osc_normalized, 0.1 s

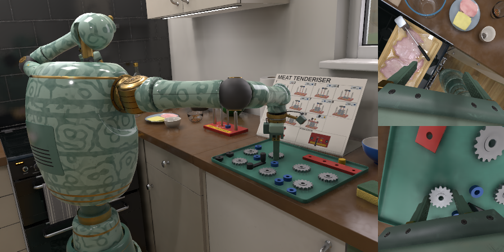R 427 -543 19, 0 0 -100, -92 -39 0, 54. L 336 330 284, 29 0 -96, 0 -100 0, 110. Base. Camera -594 -989 446, 74 61 -27, 62 -78 -6

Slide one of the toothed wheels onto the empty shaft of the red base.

[0.001, 0.007, 0.048, 0.000, 0.000, 0.000, 0.09, 0.000, 0.000, 0.000, 0.000, 0.000, 0.000, -1.00, 0.000, 0.000, 0.000]
